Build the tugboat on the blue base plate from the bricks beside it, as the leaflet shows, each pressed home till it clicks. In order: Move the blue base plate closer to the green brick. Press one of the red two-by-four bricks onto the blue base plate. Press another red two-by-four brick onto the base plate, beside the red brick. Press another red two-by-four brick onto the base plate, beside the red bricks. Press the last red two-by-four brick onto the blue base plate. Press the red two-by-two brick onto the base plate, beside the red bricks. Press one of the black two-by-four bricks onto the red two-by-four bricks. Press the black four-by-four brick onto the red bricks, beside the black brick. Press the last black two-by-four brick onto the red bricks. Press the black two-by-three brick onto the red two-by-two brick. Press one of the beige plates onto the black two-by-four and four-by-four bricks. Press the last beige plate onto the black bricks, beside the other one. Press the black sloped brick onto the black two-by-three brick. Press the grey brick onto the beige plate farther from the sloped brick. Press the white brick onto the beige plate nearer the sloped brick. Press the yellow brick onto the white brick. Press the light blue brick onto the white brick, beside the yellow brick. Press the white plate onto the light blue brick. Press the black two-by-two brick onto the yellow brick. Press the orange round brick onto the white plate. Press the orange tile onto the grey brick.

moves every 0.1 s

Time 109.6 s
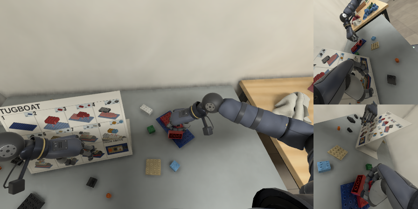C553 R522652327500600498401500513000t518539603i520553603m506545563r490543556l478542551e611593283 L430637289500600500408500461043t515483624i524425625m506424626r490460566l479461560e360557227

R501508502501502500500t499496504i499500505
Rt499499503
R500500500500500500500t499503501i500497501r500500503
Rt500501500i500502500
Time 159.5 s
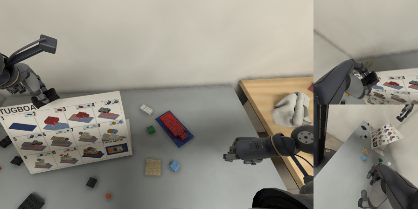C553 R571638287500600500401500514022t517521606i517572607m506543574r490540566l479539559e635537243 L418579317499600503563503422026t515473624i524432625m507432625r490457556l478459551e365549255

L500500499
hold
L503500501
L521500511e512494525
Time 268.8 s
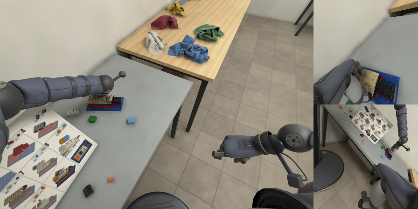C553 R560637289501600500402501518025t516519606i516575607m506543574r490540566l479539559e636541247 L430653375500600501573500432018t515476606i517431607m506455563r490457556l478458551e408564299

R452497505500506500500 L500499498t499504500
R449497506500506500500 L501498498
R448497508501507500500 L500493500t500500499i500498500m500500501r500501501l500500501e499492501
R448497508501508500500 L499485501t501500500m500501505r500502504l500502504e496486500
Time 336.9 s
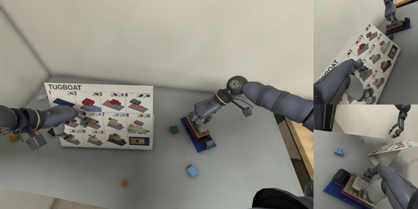C553 R549646332498600497405497470025t515526625i524566626m506567625r490543556l478542551e619579284 L427618309500600500446500416043t515482624i524424625m507424625r490459566l479461560e360554232

R500503500
R501502499
hold
R502501500
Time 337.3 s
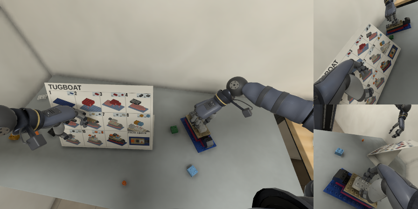C553 R549646332498600497405497470025t515526625i524566626m506567625r490543556l478542551e619579284 L427618309500600500446500416043t515482624i524424625m507424625r490459566l479461560e360554232

R501501502
R500501502
R498501501 L500500500
R498502500
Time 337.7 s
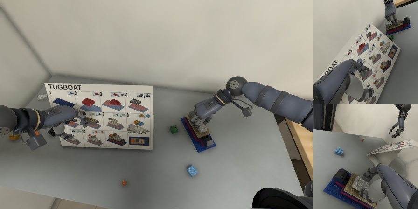C553 R549646332498600497405497470025t515526625i524566626m506567625r490543556l478542551e618579284 L427617309500600500446500416043t515482624i524424625m507424625r490459566l479461560e360554232

R498502499
R500501498
R501502498
R501502499
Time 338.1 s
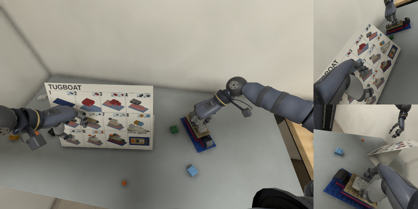C553 R549646332498600497405497470025t515526625i524566626m506567625r490543556l478542551e619579284 L427618309500600500446500416043t515482624i524424625m507424625r490459566l479461560e360554232

R501503500
R501505501
R501508500
R501510500
R501513500
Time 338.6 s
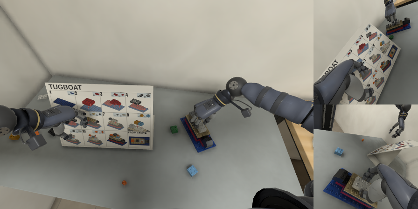C553 R549647332498600498405497470025t515526625i524566626m506567625r490543556l478542551e618580285 L427618309500600500446500416043t515482624i524424625m507424625r490459566l479461560e360554232

R501515500
R501514500
hold
hold
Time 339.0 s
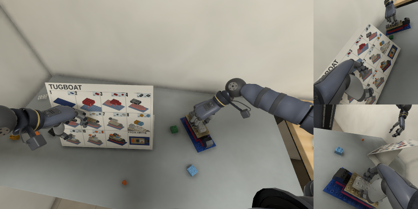C553 R549648333498600498405497470025t515525625i524566626m506566624r490543556l478542551e618580285 L427618309500600500446500416043t515482624i524424625m507424625r490459566l479461560e360554232

R501505500t502524493i498488497m500490497 L490499498500499500500t500503500i500497500m500497500
R501499500t501508498i499496499m500496499 L478498493500497500500
R501499500t500499500i500501500m500501500 L467498489500496500500
R501499500t500498500i500502500m500502500 L459498487500495500500
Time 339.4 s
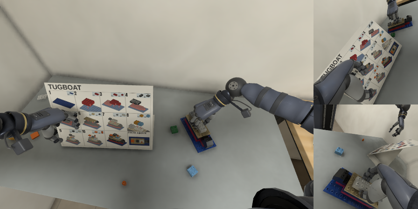C553 R549647331498600497405497470028t515524625i524567626m506567625r490543556l478542551e618580284 L418617306500600500450500414048t515485624i524422625m507421625r490459566l479461560e360552221

Rt500497500i500503500m500503500 L453498488500494500500
R501498500t500496500i500504500m500503500 L449500491500493500500e505494465
R501493500t500493500i500508500m500508500r500498504l500498504 L447502496500493500500e504497473
R501485499t500495499m500505500r500499504l500499503 L447504500501492500500e504498484
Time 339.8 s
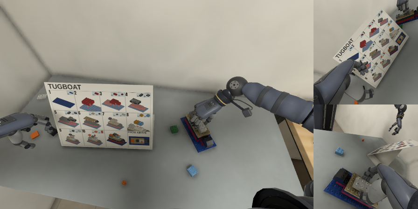C553 R549646332498600497405497470037t515520625i524572626m506572625r490543556l478541551e619579284 L396616302500600501459501409049t515485624i524422625m507421625r490459566l479461560e362549207

R502479493i500504499m500504500r500498507l501498506 L447506504501492500500e502499492
R506478484t501500500 L447508507500492500500
R511482471501500499500t500501500r500500504l500500503 L449509512500491500500
R516488461r500500502l500500502 L451511515500491500500
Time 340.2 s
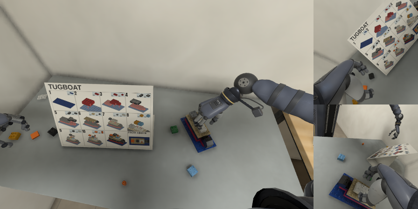C553 R552637324499600498405498470043t515517624i524576625m506576625r490541563l478539557e625573278 L373620305501600501471502404049t515485624i524422625m507421625r490459566l479461560e362549207

R518493456r500500502l500500502 L452512517500491500500
R518497455501500500500 L453514520501491501500
R517499459r500500502 L454517521501492501500
R515500464500500499500 L455520521501492501500
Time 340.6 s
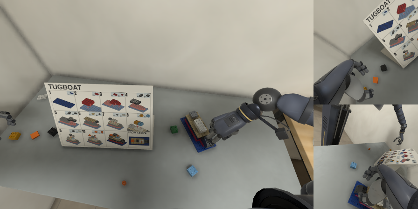C553 R560635305499600500405499470043t515518624i524576625m506576625r490541565l478539559e633560263 L351626314501600502484502401049t515485624i524422625m507421625r490459566l479461560e360551217

R511500472 L457525520500492501500
R509500480 L461530519500492501500
R505500489 L467535516501493500500
L474538513501494500500e505517534
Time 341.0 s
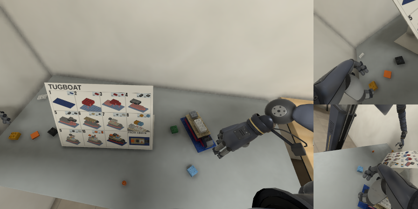C553 R564635296500600500405500470043t515518624i524576625m506576625r490541566l478539559e635552256 L334639322501600503495503400049t515485624i524422625m507421625r490459566l479461560e360557233

L483538509500494501500e506518528
L491535506500495501500
L497531502
L499525500
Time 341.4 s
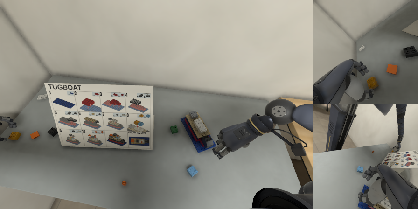C553 R564635296500600500405500470043t515518624i524576625m506576625r490541566l478539559e635552256 L329654324501600503502503400049t515485624i524422625m507421625r490459566l479461560e363566243

L500519499e505517503
L501514500
L500508499500499501500
hold
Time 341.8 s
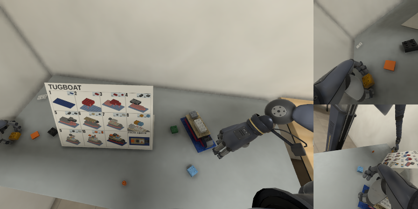C553 R564635296500600500405500470043t515518624i524576625m506576625r490541566l478539559e635552256 L329661324500600503502503400049t515485624i524422625m507421625r490459566l479461560e365571244

hold
hold
hold
L500499502500501499500t500495500i500504500m500504500
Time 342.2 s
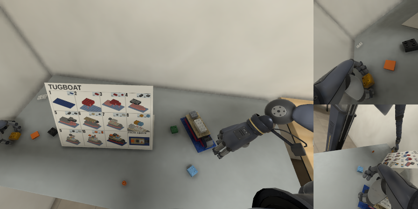C553 R564635296500600500405500470043t515518624i524576625m506576625r490541566l478539559e635552256 L329661324500600503502503400049t515485624i524422625m507421625r490459566l479461560e365571244

Lt500494500i500505500m500505500
Lm500505500
L500500500t500496500i500504500m500505500
Lt500497500i500504500m500505500
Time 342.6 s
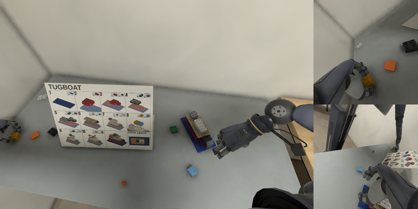C553 R564635296500600500405500470043t515518624i524576625m506576625r490541566l478539559e635552256 L329661325501600503502503400036t515479624i524427625m507428625r490459566l479461560e365571245

Lt500497500i500504500m500505500
Lt500497500i500504500m500505500
Lt500496500i500504500m500505500
Li500504500m500505500
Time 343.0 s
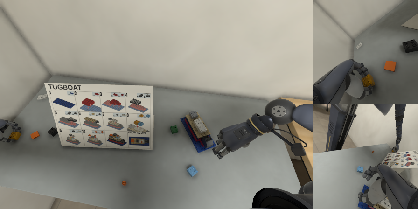C553 R564635296500600500405500470043t515518624i524576625m506576625r490541566l478539559e635552256 L329661325501600503502503400029t516477624i524432625m507433626r490459566l479461560e365572245

Lt499501500i500504500m500500499
Lt500494499i499501500m500503499
Lt501482495i499506498m499508496r500500497l500499498
Lt503471491i498510497m499513495l501500497
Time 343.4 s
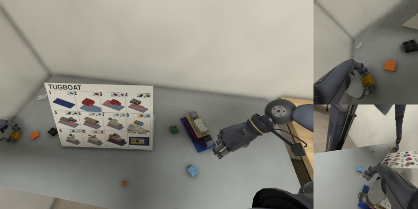C553 R564635296500600500405500470043t515518624i524576625m506576625r490541566l478539559e635552256 L329661325501600503502503400027t515475624i524433625m506434625r490459565l478461559e365571245

Lt503470490i498513496m499515494r500500497l501499497
Li498514496r500500497l501499497
L500498500r500500497
L500492500r500500497l500500498
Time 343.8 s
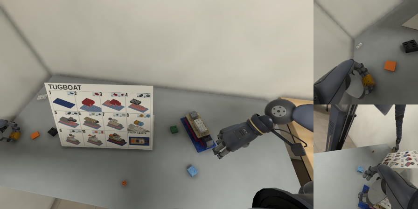C553 R564635296500600500405500470043t515518624i524576625m506576625r490541566l478539559e635552256 L329660325500600503502503400026t516474624i523433625m506434625r490459561l479460555e365571245

L500483500500501500500r500500497l500500498e496494491
L503473499500504500500
L507466497500506500500r500499497l500499498
L516460495500509500500
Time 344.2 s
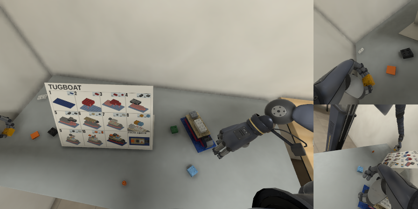C553 R564635296500600500405500470043t515518624i524576625m506576625r490541566l478539559e635552256 L331647324500600503495503400026t516474624i523433625m506434625r490459558l479459553e362566239

L526459492500511500500
L534463489500512499500t502471490r499499498l500499498
L541469487500513499500
L545475486500514499500
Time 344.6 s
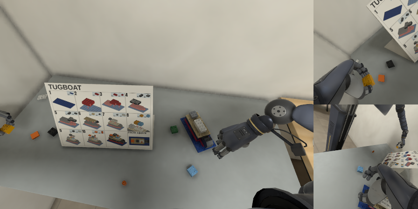C553 R564635296500600500405500470043t515518624i524576625m506576625r490541566l478539559e635552256 L347632319501600503476503403026t515474624i523433625m506434625r490458556l478458551e360556227

L547480486500515499500
L549484485500515499500
L551487485500515499500
L551489485499516499500
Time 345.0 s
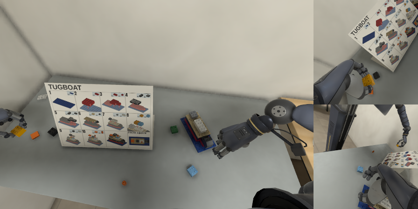C553 R564635296500600500405500470043t515518624i524576625m506576625r490541566l478539559e635552256 L369625313502600503455503411026t515474624i523433625m506434625r490458556l478458551e360551218

L550489485499516499500
L550489484500516499500
L550489484500516499500
L551489485499516499500
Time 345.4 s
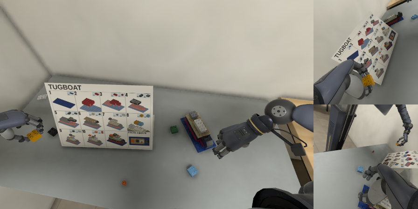C553 R564635296500600500405500470043t515518624i524576625m506576625r490541566l478539559e635552256 L391620305502600502434503425026t515474624i523433625m506434625r490458556l478458551e361548214

L551489485499515499500
L550489486500515499500
L550490486500515499500
L551490488500515499500
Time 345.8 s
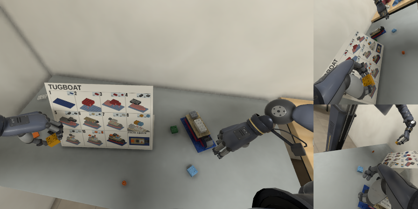C553 R564635296500600500405500470043t515518624i524576625m506576625r490541566l478539559e635552256 L413615299503600501419503442026t515474624i523433625m506434625r490458556l478458551e361549216

L552491490499514499500
L553492494499513499500
L553493497500513500500e499515537
L553495500500512500500e502514545
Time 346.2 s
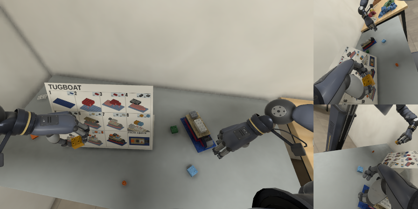C553 R564635296500600500405500470043t515518624i524576625m506576625r490541566l478539559e635552256 L437612297503600500408503460026t515474624i523433625m506434625r490458556l478458551e360555228

L553496504500511499500
L553497507500508499500t501471490m500514495r500499500
L553498510500504500500
L552500512
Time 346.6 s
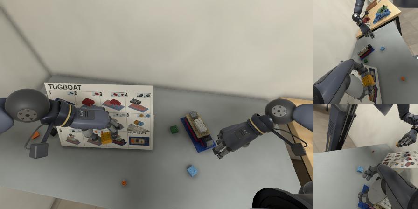C553 R564635296500600500405500470043t515518624i524576625m506576625r490541566l478539559e635552256 L461611300503600499405503469026t514474624i523434625m507433625r490457556l478458551e365562253

L551501515
L550501518e532511553
L550502519e536509550
L550503520e538509545
